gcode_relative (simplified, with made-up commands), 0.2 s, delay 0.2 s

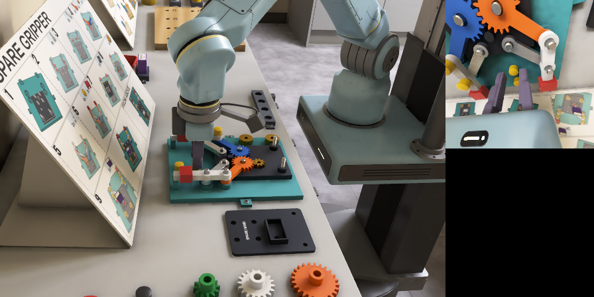R 517 394 886, 0 0 -100, 0 100 0, 23. Camera 583 1030 1337, -14 -82 -55, -99 12 7

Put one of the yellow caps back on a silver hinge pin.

G91 G1 X0.0 Y-1.7 Z-1.6 A-0.2 B0.2 C-0.2 S9.9
